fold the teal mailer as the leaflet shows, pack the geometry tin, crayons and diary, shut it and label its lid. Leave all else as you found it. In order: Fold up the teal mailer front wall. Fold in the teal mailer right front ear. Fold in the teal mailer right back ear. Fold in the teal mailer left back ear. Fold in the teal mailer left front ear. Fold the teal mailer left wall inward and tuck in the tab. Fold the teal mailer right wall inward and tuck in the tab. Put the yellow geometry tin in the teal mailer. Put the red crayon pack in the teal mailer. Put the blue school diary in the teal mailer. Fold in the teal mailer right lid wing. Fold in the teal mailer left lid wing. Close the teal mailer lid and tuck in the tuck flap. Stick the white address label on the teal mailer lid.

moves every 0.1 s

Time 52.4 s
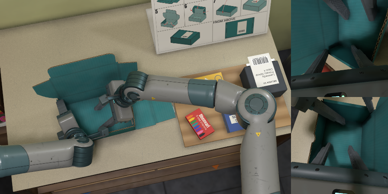C571 R463827342451586487473500596061e575751328 L435818344467571561532570436082e390726276

L502493500
hold
L500500500499500500500
hold
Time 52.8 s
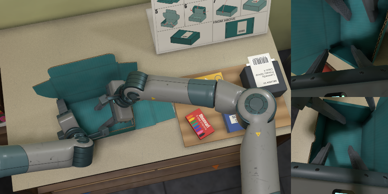C571 R463827342451586487473500596061e575751328 L436816344467571562533570437080e390725276

hold
L500501500500500500503
hold
hold
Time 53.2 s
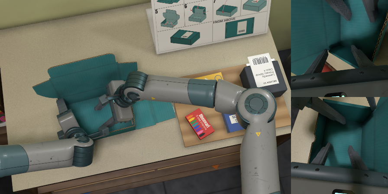C571 R463827342451586487473500596061e575751328 L436816344467571562532570436083e390725276

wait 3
L499501501
hold
hold
L500501500
hold
hold
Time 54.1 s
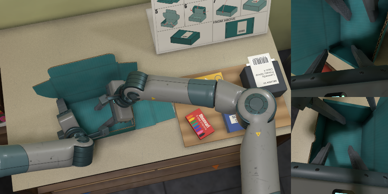C571 R463827342451586487473500596061e575751328 L436816345467571562532570436083e390725276

R501498499500500499460 L504494499495501496500
R503483500500500498460 L509488498489503493500
R513469502501501494460 L517486499484510491500
R524457505502503490478 L525489498482517490500
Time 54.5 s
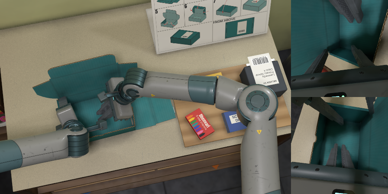C571 R465821343455588487474501597000e576747328 L439814345477581553533558425083e388721273

R536452508503505486500 L528496496480519485500
R544453510502508483500 L530502495478516479500
R552461513498516483500e512455492 L529508495477511474500
R559472515495526485500 L528511494477508471500
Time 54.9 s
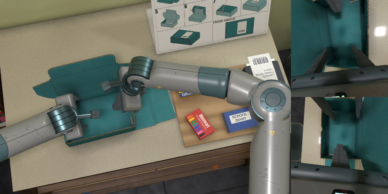C571 R478807346469595492484503599000e580731326 L448814343502594534528532410083e384721270

R564485515492536487500 L530517494479507469500
R564494515491542489500 L530522495483506469500
R559504515492545490500 L527527497491504473500
R551511514494545491500 L520527499498502479500
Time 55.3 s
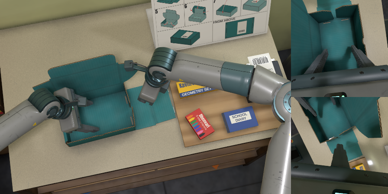C571 R500804352479598495532512594000e591723323 L458821342538592513527502404083e379738270

R543516513496545490500e509490495 L512522500
R537520512497546489500 L506516500502500494500
R533522512498545489500 L502511500
R531523512499543489500 L500510499e501506501
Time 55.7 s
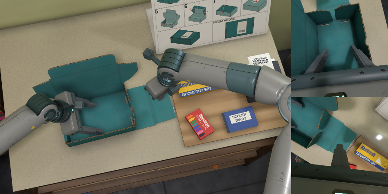C571 R515812358491600500582507557000e594719321 L461827342549586514527500404083e377747268

R526519510499536490500 L497508498
R520515508499528492500 L493508497
R512509505499517495500 L490508496
R505504502500508498500 L487508495
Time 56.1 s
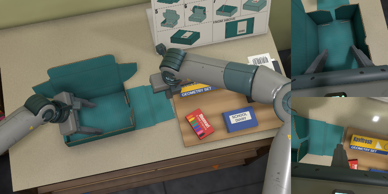C571 R522817361500600500596500528000e592720322 L460827342550586514527500404083e377747268

L486508495
L485508494
L485508495
L486508495
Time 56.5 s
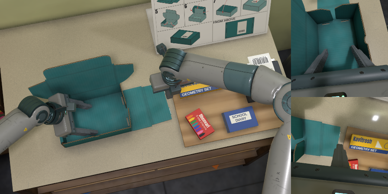C571 R522817361500600500596500527000e591719322 L456827341551585514527500404083e374748265

L491508496
L496509497
L498512498
L498515498
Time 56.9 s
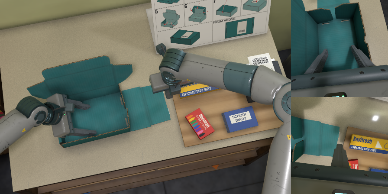C571 R522817361500600500596500527000e591719322 L455827341550585514527500404083e373748264

L498516498
hold
hold
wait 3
R499500501
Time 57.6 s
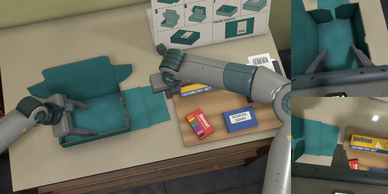C571 R522817360500600500596500527000e591720322 L455827341550585514527500404083e374748265

hold
hold
hold
R500502500 L498512498
R501505499 L498510498
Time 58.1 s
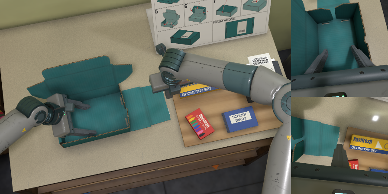C571 R522817361500600500596500527000e591720322 L455827341550585514527500404083e374748265

R501508499 L495509497
R501509499500501500500 L492509496
R500510498 L488509496
R500511498e496504503 L486509495
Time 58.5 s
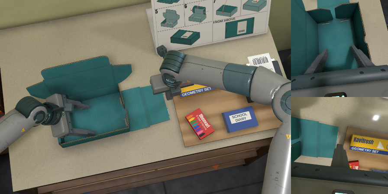C571 R522821360500600500597500526000e591721322 L454827341550586514527500404083e373748264

R500511498
R500510498 L494510497
R500509498 L497512498
R500506499 L498515498
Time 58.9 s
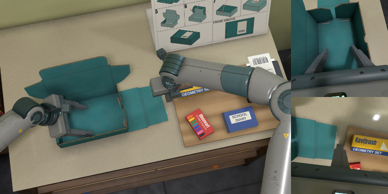C571 R522824360500600500596500526000e591722323 L453827340550585514527500404083e372748263

R500504500 L497516497
R500502500
hold
hold
hold
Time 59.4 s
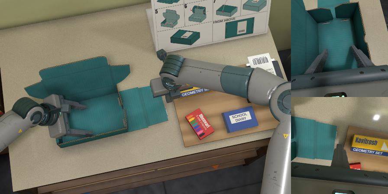C571 R522825360500600500596500526000e591723323 L453827340550585514527500404083e372748263

R500504500
R500509500500501500500
R499511499
R498511499
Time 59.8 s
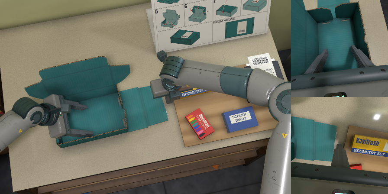C571 R522828360500600500597500525000e590724323 L453827340550585514527500404083e372749263

R495508499
R494505498
R491502498
R490501497
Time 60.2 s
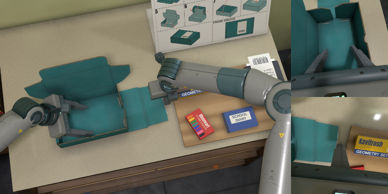C571 R520829359500600500597500525000e589725324 L453827340550585514527500404083e372749263

R492498498
R494495499
R494491499499500505500
R493487498497500510500
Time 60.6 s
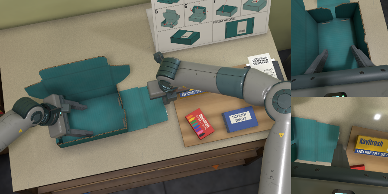C571 R520828359499600500597501525000e588725324 L453827340550585514527500404083e372748263

R492484498496500516500
R490483497495500519500
R487482496495500521500
R483481495494500522500
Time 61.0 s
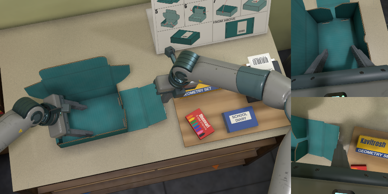C571 R518822358478597494594523525000e600728322 L453827340550585514527500404083e372748263

R479481495494500522500
R475483494495500522500
R473487493495500519500
R473492493496500516500
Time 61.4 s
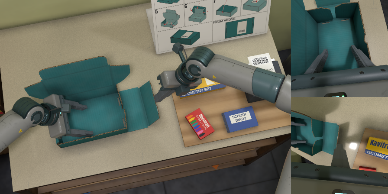C571 R511815357455589488586546523000e609735320 L453827340550585514527500404083e372748263

R482507495497500511500e503517501
R491523497e500518502
R497531499500500501500
R497526499
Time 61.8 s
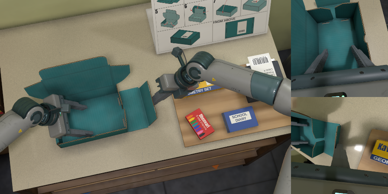C571 R508822356449585487582552522000e610740320 L453827340550585514527500404083e372749263

R494509498501498499500
R491492498502496500500
R487479497505492501500
R484475496507489503500
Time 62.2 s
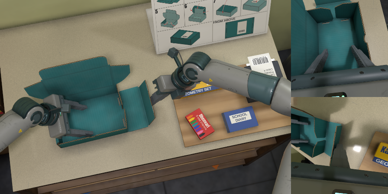C571 R505820355450586487581552529000e608740321 L453827340550585514527500404083e372749263

R480476495511486505500
R480479494513485506500
R485486495511488505500
R491493496
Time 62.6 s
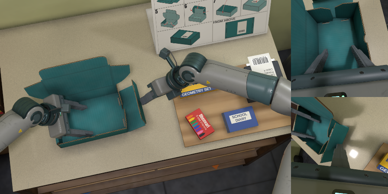C571 R499813354447584491572551547000e608738321 L453827340550585514527500404083e372749263

hold
hold
hold
R497500498500500500540
